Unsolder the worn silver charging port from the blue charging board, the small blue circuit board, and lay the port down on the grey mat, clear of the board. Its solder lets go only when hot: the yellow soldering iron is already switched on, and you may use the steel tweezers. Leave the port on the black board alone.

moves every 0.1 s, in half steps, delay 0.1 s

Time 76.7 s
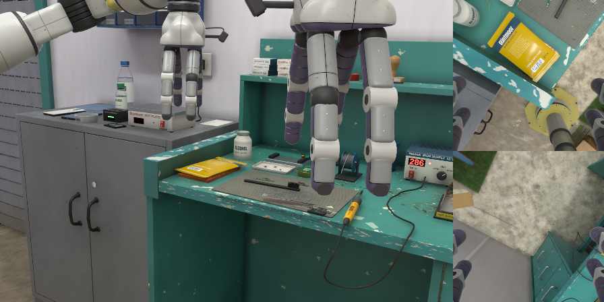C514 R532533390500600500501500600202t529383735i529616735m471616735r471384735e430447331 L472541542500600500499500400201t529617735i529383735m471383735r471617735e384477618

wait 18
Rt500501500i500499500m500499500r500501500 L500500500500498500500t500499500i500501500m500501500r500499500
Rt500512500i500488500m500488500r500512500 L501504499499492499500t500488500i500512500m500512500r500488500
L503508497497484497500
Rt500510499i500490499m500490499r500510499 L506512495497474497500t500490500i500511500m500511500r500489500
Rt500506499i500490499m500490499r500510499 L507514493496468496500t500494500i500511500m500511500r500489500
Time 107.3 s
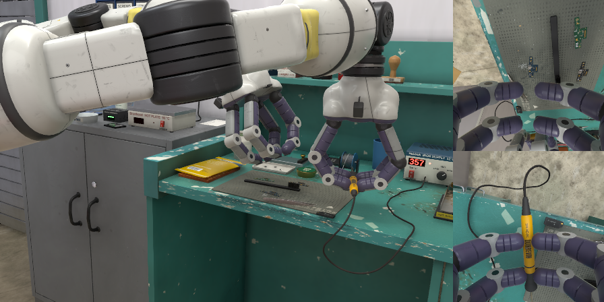C514 R568574472501600496403502523009t529482710i529517710m471519709r471485710e487503390 L528566497533590471565500576015t529521711i529480710m471479710r471520710e402491586

R489494497489464500500
R490496498490464501500
R492498500490466501500
R489498500489466502500
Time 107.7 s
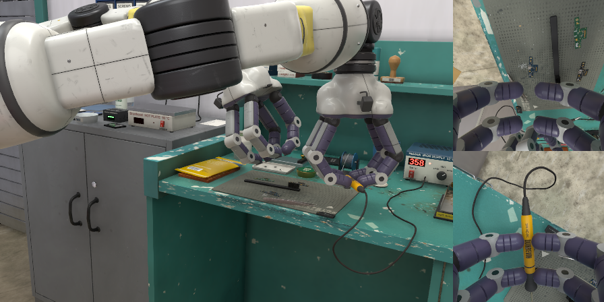C514 R566572471504599489400503497009t529482710i529517710m471519709r471485710e487501392 L528566497533590471565500576015t529521711i529480710m471479710r471520710e402491586

R489496500489466502500
R492498500490464504500 L503504497
R492498500490464504500e499488514 L507508493
R489498500488466505500 L513518488
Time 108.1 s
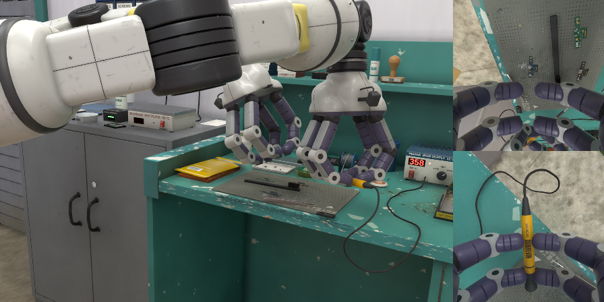C514 R564572471505598483404500471009t529482710i529517710m471519709r471485710e486500393 L529567497533590471565500576015t529521711i529480710m471479710r471520710e402492585

R489496500488466505500 L521528484
R490494498488466505500 L518538484
R493496498488466505500 L510544491
R492496500487466507500 L503538497
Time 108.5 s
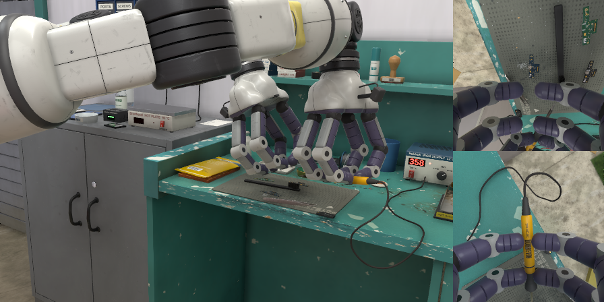C514 R562571470507597477415493448009t529482710i529517710m471519709r471485710e486498396 L532574494532590471566501575015t529521711i529480710m471479710r471520710e405497580

R489496500488466508500 L501528501
R490502498490470507500 L501518501
R493512498491474505500
R494520500493484504500
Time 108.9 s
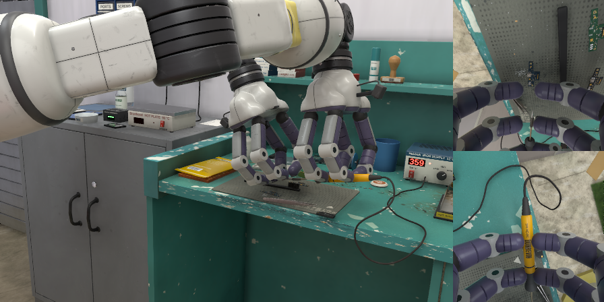C514 R561571470509595471430485430009t529482710i529517710m471519709r471485710e486498397 L532578494533590471565500576015t529521711i529480710m471479710r471520710e405499581

R497528500 L500500500
R500524500499500501500
R500512500500500500500
hold
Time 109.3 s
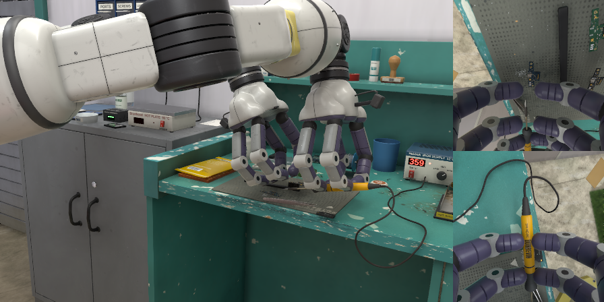C514 R560576470508595469432483429009t529482710i529517710m471519709r471485710e487500398 L532578494533590471565500576015t529521711i529480710m471479710r471520710e405499581

hold
hold
hold
R495502507 L500508500
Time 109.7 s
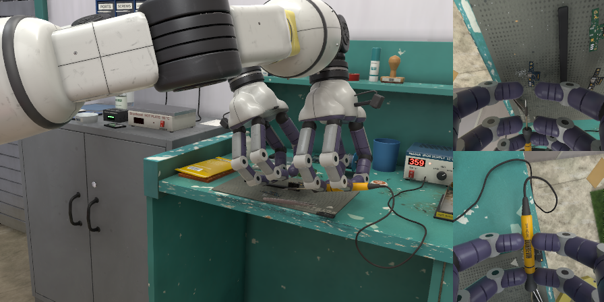C514 R560576470509595470432483429009t529482710i529517710m471519709r471485710e487500398 L532578494533590471565500576015t529521711i529480710m471479710r471520710e405499581

R488506514 L500516500
R482510522 L500520500
R479512525 L500516500
R480510526 L500512500
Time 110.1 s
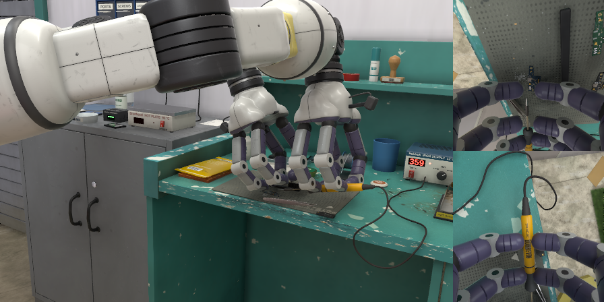C514 R557577473509595470432483429009t529482710i529517710m471519709r471485710e487500399 L532582494533590471565500576015t529521711i529480710m471479710r471520710e405501581

R482510525 L500512500
R486512518 L500512500
R493510510501498501500 L500510500
R497508503 L500506500
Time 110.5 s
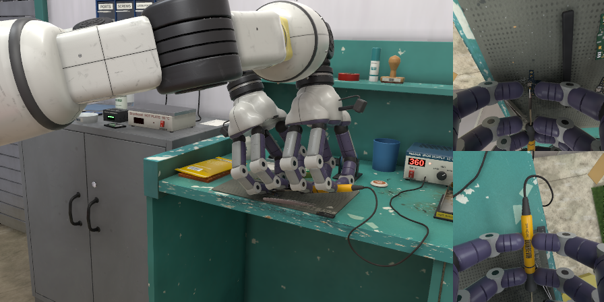C514 R554580477509595470432483428009t529482710i529517710m471519709r471485710e487501401 L532584494533590471565500576015t529520710i529480710m471479710r471520710e405502581

R499508501
hold
R500502500 Lt500501501
hold
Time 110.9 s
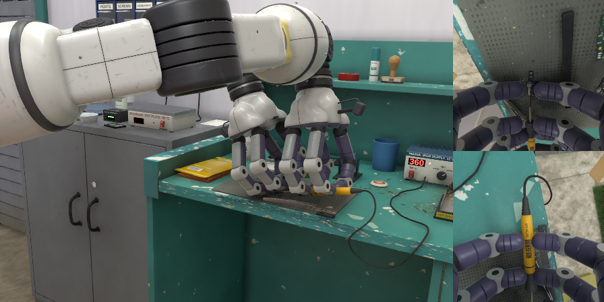C514 R554581477508595470433483428009t529482710i529517710m471519709r471485710e487502401 L532584494533590471565500576015t529520710i529480710m471479710r471520710e405502581

hold
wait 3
R500500500499500499500 Lt500502501
hold
Lt500502502
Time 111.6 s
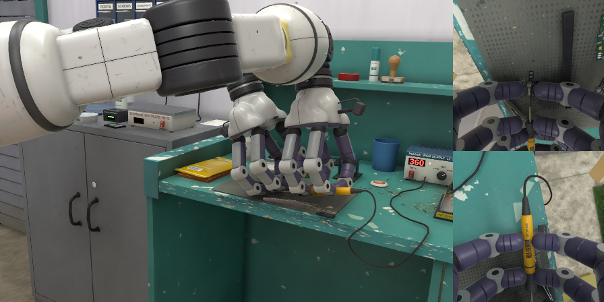C514 R554581477509595470433483428009t529482710i529517710m471519709r471485710e487502401 L532584494533590471565500576015t529521710i529480710m471479710r471520710e405502581

hold
hold
hold
hold
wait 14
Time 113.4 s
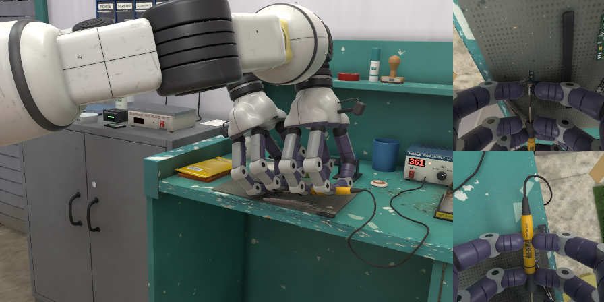C514 R554581477509595470433483428009t529482710i529517710m471519709r471485710e487502401 L532584494533590472565500576015t529521710i529480710m471479710r471520710e405502581

hold
Lt500502502
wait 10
Rt500509495i500484491
hold
hold
hold
hold
hold
hold
Lt500501502
